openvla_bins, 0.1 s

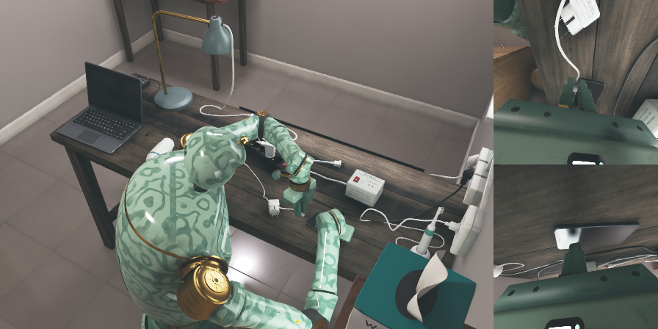R 303 220 1461, 30 23 93, -87 -34 36, 0. L 179 158 1482, 8 76 65, 71 -50 50, 11. Base. Camera 2029, -2 -72 -70

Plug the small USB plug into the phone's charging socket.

128 130 130 128 128 128 0 128 128 128 128 128 128 1 128 128 128
